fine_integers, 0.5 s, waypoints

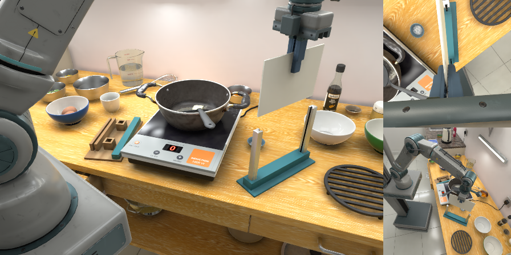R 608 -216 314, 0 0 -100, -31 -95 0, 3. Base. Camera -6 -428 552, 64 54 -55, 63 -77 -3
60809,-21551,31367,-31013,4884,28,270,0,0,0

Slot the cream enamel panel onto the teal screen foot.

61065,-22476,29756,-31024,4880,0,0,3,0,4
